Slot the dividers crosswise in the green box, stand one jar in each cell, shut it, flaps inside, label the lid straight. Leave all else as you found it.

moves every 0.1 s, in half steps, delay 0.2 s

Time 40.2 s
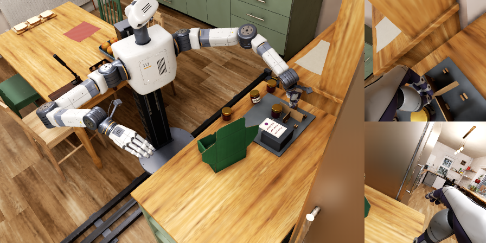C548 R439735428554583486562449440096t515488623i521606624m504606625r487607622l472604602e328735483 L610796527489599489431484430000t515458624i524450625m506450625r490459561l479460554e559728587

L498514496518500482500
L499520498
L500524500
L500528500m500501500
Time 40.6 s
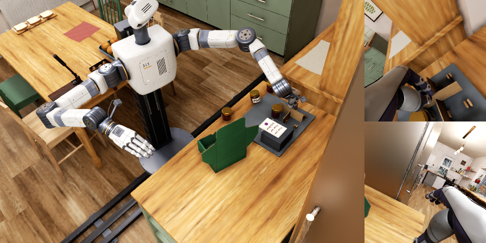C548 R439735428554583486562449440096t515488623i521606624m504606625r487607622l472604602e328735483 L610797527502600502430502429000t515458624i524450625m506450624r490459561l479460554e557728581

L500532500t501488495i498506498m499505498
L500530500t502479491i497510496m499509496r500499499
L500520500t503476489i496512495m499510495r500499498l500499498
Lr500499497
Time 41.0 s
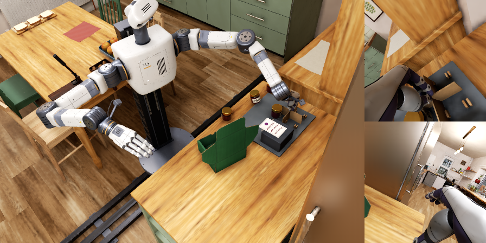C548 R439735428554583486562449440096t515488623i521606624m504606625r487607622l472604602e328735483 L610802527502600501430503429000t515457624i524450625m506452624r490459560l479460554e557731581

Ll500499498
Lm499509495r499499498l500499498
Lr499499498
L501514502
